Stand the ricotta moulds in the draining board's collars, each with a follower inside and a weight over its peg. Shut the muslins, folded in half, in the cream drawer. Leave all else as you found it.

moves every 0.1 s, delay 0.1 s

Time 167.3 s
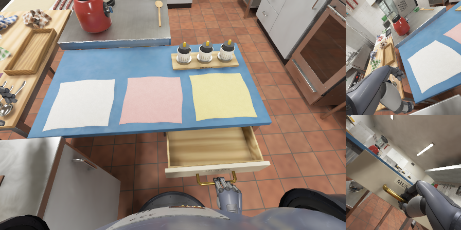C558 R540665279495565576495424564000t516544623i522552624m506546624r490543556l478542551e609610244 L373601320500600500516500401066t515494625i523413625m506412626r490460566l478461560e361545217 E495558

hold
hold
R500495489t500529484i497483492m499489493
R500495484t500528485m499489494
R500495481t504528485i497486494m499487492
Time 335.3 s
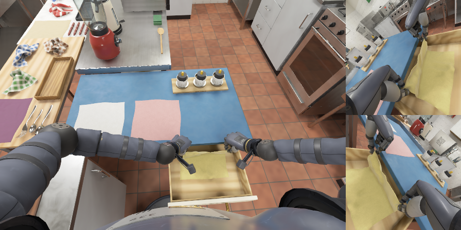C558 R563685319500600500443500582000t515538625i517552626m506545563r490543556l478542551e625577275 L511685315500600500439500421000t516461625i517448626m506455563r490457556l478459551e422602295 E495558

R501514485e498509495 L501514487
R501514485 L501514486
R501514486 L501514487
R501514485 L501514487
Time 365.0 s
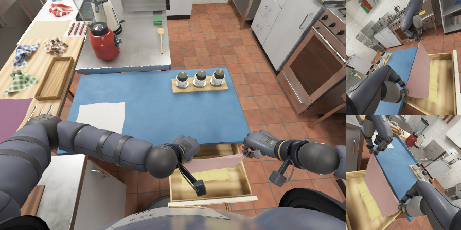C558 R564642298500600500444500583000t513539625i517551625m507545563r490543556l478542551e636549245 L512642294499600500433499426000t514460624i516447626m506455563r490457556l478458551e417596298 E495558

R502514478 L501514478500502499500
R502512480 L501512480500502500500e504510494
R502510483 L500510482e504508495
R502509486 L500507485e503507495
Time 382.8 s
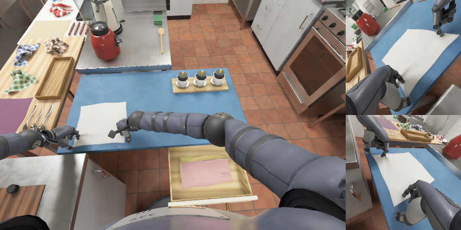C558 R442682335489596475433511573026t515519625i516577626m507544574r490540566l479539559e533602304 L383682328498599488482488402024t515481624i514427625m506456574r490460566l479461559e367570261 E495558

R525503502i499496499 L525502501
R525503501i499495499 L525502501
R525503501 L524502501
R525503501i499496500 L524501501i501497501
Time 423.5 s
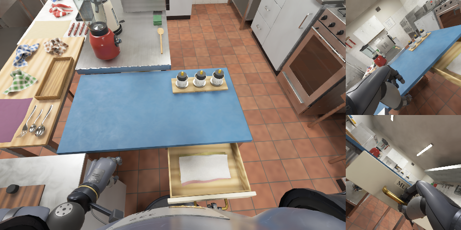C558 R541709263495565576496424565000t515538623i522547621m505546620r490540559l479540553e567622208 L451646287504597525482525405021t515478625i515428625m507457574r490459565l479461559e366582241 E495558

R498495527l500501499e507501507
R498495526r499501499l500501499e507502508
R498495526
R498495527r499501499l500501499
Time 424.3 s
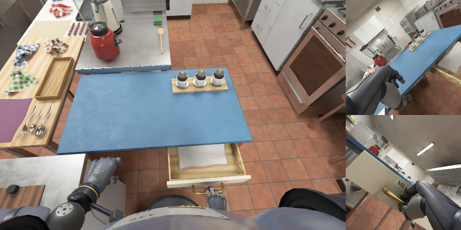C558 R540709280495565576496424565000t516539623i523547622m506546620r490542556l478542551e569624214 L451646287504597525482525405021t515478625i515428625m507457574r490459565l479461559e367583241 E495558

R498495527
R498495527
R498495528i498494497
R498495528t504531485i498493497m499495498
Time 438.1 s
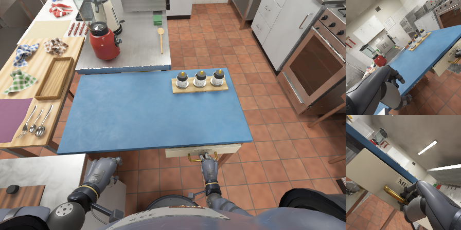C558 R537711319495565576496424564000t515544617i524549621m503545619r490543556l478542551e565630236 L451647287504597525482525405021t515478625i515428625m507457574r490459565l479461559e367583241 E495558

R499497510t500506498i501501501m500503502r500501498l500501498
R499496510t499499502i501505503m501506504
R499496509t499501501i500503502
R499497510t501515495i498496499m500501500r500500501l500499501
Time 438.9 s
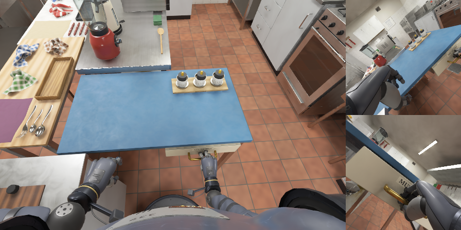C558 R537711322495564576496424564000t515546618i524549622m504544619r490544555l478542550e563631239 L451647287504597525482525405021t515478625i515428625m507457574r490459565l479461559e367583241 E495558

R499496507i497491496
Rt503522490m501497499
R499495507i496491496
hold
Rm501497498
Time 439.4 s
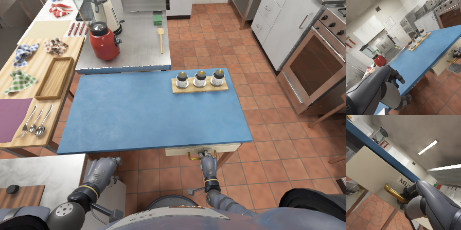C558 R537712322495565576496424564000t515546620i525549623m504544620r490543556l478542551e563631240 L451646287504597525482525405021t515478625i515428625m507457574r490459565l479461559e367583241 E495558

Ri496490495
R499494509t504523489i496489495m501496497
R499493510
R499493511
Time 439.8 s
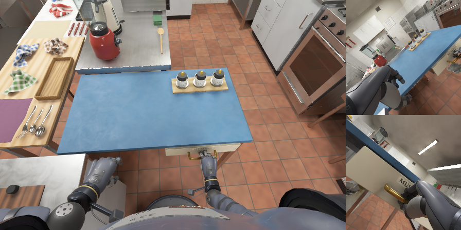C558 R537712323495565576496424564000t515546620i523550624m505544620r490543556l478542551e563631240 L451646287504597525482525405021t515478625i515428625m507457574r490459565l479461559e367583241 E495558

R499493511
R499493511t504524488
R499493511
R498493511
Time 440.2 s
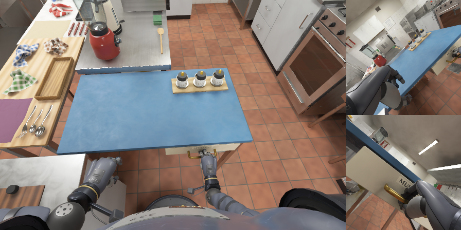C558 R537712324495565576495424564000t515546621i522550624m505544620r490543556l478542551e563631240 L451646286504597525482525405021t515478625i515428625m507457574r490459565l479461559e367583241 E495558

R498493511
R499493511
R499493510
R499493510
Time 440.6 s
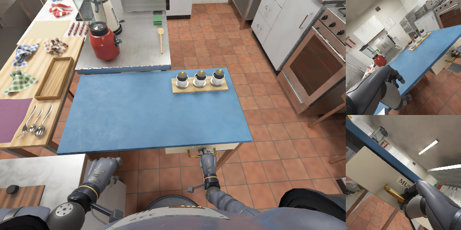C558 R537712325495565576495424564000t515546621i522550624m505544620r490543556l478542551e562631241 L451646286504597525482525405021t515478625i515428625m507457574r490459565l479461559e366583241 E495558

R499493510
R499493510
hold
hold
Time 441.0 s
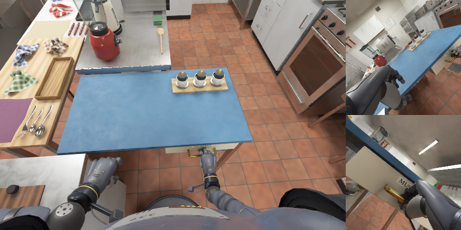C558 R537712326495565576495424564000t515546621i522550624m505544620r490543556l478542551e562631242 L451646287504597525482525405021t515478625i515428625m507457574r490459565l479461559e367583241 E495558

R499494510
R499494511
hold
R499493512
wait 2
R499497505t504524488
R500499499t503514493i499496497m500503500r500499502l500499501
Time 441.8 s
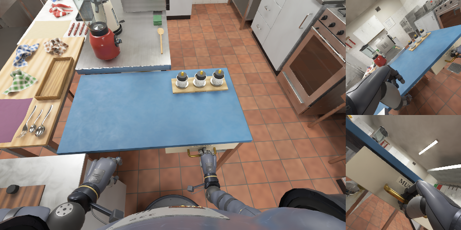C558 R537712326495565576495424564000t515546621i522550624m505544620r490543556l478542551e562631242 L451646287504597525482525405021t515478625i515428625m507457574r490459565l479461559e367583241 E495558

R500499497t501493502i501510501m501515504r500498507l501499503
R499499497t500477504i501514501m501519504r500498506l501498507
R499498497t499473505i502518502m501525505l500498505
R500499498t499480502i501516501m501524504r500498503l500499502
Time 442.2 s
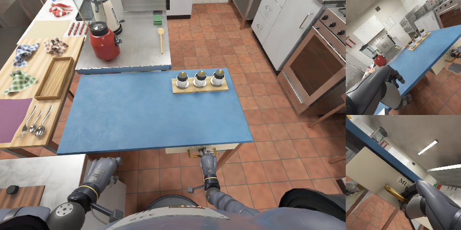C558 R537712324495564577496423564000t516540622i523557624m505552621r490541561l479540554e562631241 L451647286504597525482525405021t515478625i515428625m507457574r490459565l479461559e367583240 E495558

R500499501t500493500i500513501m502523504r500499503l500500502
R500498503t500499500i500510501m502520503
R500497503t500501500i500508501m501518503
R500497503m501517503r500501501l500500502e506500500
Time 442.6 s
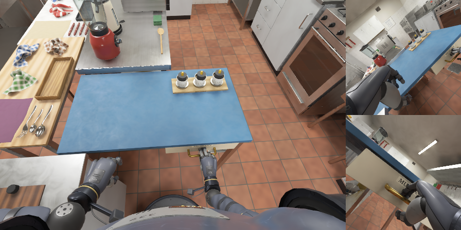C558 R537712323495565576496424564033t515521624i523571625m506568623r490539565l479539558e563631240 L451647287504597525482525405021t515478625i515428625m507457574r490459565l479461559e367583241 E495558

R500497503m501516503
R500497503m500514502
R500497503m500512502
R500497502i500501500
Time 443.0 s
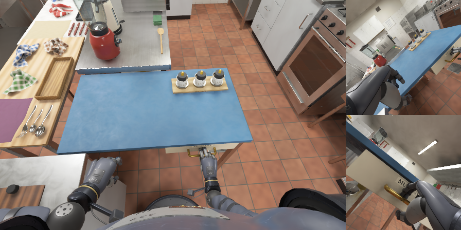C558 R537711322495564576496423564037t515522624i523575625m507574625r490540566l478539560e564631239 L451646287504597525482525405021t515478625i515428625m507457574r490459565l479461559e367583241 E495558

R501495499i501500500m500509502
R501494497i500498500
R501493494i500496500m500505501
R501492490i500496500m500502501
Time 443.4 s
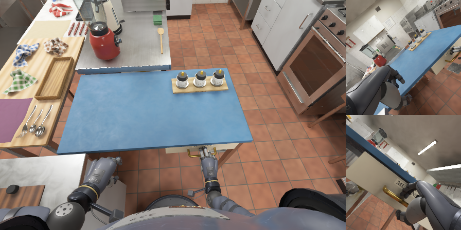C558 R537709321495564577496423564040t515522624i524575625m507579627r490540566l478539560e566630236 L451646287504597525482525405021t515478625i515428625m507457574r490459565l479461559e367583241 E495558

R502490487m500495499
R502489485i500499500m500491498
R502488484m500492498
R501487484m500495499
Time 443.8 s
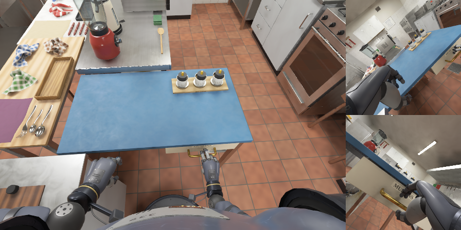C558 R538705316495565576496424564037t515522624i524571625m507576626r490540566l478539560e570628228 L451646286504597525482525405021t515478625i515428625m507457574r490459565l479461559e367582241 E495558

R501487485
R501488486
R501493492
hold
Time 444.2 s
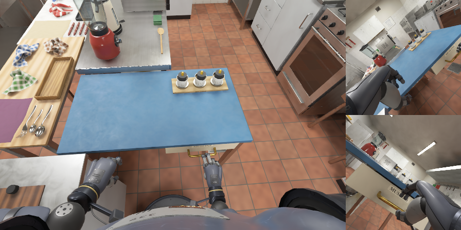C558 R538699309495565576496424565034t515522624i524571625m507572625r490540566l478539560e574625220 L451646286504597525482525405021t515478625i515428625m507457574r490459565l479461559e367582241 E495558

R500500500
R500500500
R500499499t500495500i500505500m500504500 Lt500504500i500496500
R502495497499500500500t500487500i500513500m500513500 Lt500513500i500487500
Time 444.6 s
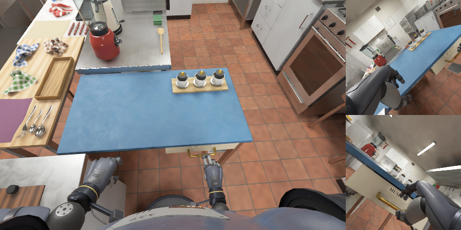C558 R538699308495565576496424564035t515522624i524572625m507572625r490540566l478539560e575625219 L451646286504597525482525405021t515478625i515428625m507457574r490459565l479461559e367582241 E495558

R504491493497499500500t500480500i500520500m500520500 Lt500520500i500480500
R506486489495499499500t500482500i500517500m500517500 Lt500518500i500483500
R507481486494498499500
R508478485494497500500
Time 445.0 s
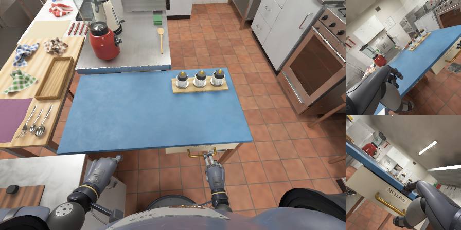C558 R540695306495568573495426568072t515504625i524591626m507591625r490540566l478539560e578622214 L451646286504597525482525405049t515496625i515409625m507457574r490459565l479461559e367582241 E495558

R509476485493497499500t500499500
R510476486492497499500e520477477
R510476487492497499500e519477479
R510477488492496499500
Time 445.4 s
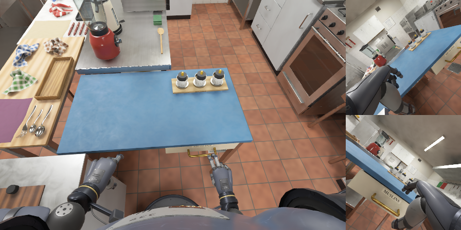C558 R543686299493575565491434575080t515499624i524594626m507594625r490540566l478539560e586613203 L451646287504597525482525405055t515501625i515406625m507457574r490459565l479461559e367583241 E495558

R509477489491496499500
R508478490491496499500
R508479490492496499500
R508482492493496498500
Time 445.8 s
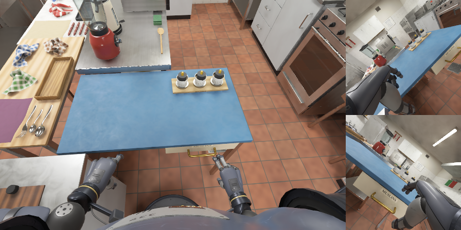C558 R547676294490583554486445582079t515499624i524594626m507594625r490540566l478539560e590603193 L451646286504597525482525405055t515501625i515406625m507457574r490459565l479461559e367582241 E495558

R507484494494497498500
R505486496494497499500
R504488496495498499500
R504491497496498499500
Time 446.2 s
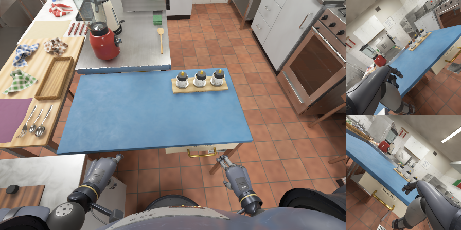C558 R550670291489589545480454586079t515499624i524594626m507594625r490540566l478539560e584598184 L451646286504597525482525405055t515501625i515406625m507457574r490459565l479461559e367582241 E495558

R503493497497498499500
R502496499
hold
hold
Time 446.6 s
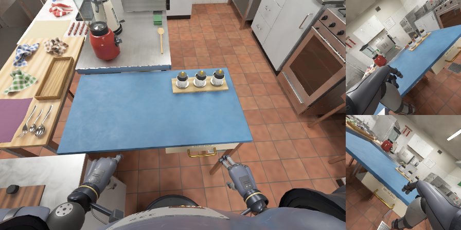C558 R551666289490591541477458588079t515499624i524594626m507594625r490540566l478539560e574597179 L451646287504597525482525405055t515501625i515406625m507457574r490459565l479461559e367583241 E495558

hold
hold
hold
hold
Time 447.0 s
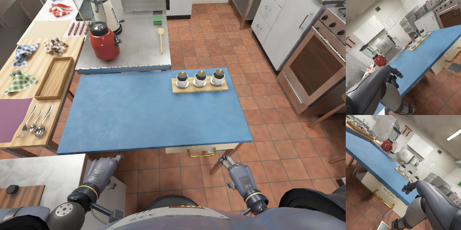C558 R551667289490591541477458588079t515499624i524594626m507594625r490540566l478539560e574597179 L451646286504597525482525405055t515501625i515406625m507457574r490459565l479461559e367582241 E495558

hold
hold
hold
hold
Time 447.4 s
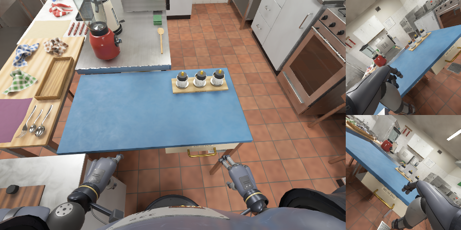C558 R551667289489591541477458588079t515499624i524594626m507594625r490540566l478539560e574597179 L451646286504597525482525405055t515501625i515406625m507457574r490459565l479461559e367582241 E495558

hold
hold
hold
hold
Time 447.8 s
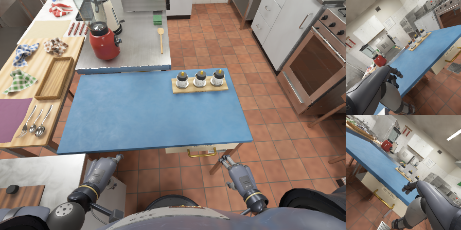C558 R551667289490591541477458588079t515499624i524594626m507594625r490540566l478539560e574597179 L451646286504597525482525405055t515501625i515406625m507457574r490459565l479461559e367582241 E495558

done
